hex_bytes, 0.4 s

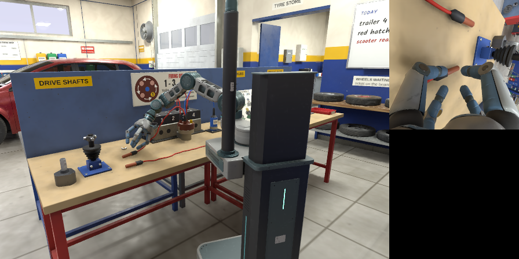R -352 432 1309, -46 74 -49, -87 -48 11, 46, tips 0 -32 157, 33 0 158, 0 32 157, -32 0 157. Base. Camera 500, 0 26 97, 100 1 0

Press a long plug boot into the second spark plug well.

7DA7F3848800800800B79800800800800800800800800800800800800800800800
